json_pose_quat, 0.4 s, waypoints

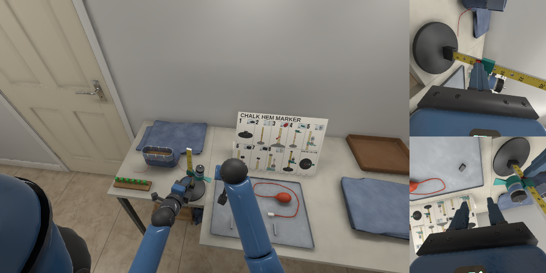R 529 70 1011, 47 14 -87, -19 98 5, 43. L 511 228 929, 93 -2 -36, 36 -3 93, 0. Base. Camera 106 24 1671, 66 21 -72, 30 -95 0
{"right": {"position": [0.529, 0.070, 1.011], "rotation": [0.247, -0.084, 0.964, 0.049], "gripper": 0.043}, "left": {"position": [0.511, 0.228, 0.929], "rotation": [0.400, 0.596, 0.571, 0.400], "gripper": 0.000}, "base": [0.000, 0.000, 0.000]}

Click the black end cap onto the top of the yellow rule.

{"right": {"position": [0.536, 0.024, 0.946], "rotation": [0.228, 0.195, 0.953, -0.031], "gripper": 0.040}, "left": {"position": [0.511, 0.229, 0.929]}, "base": [0.000, 0.000, 0.001]}
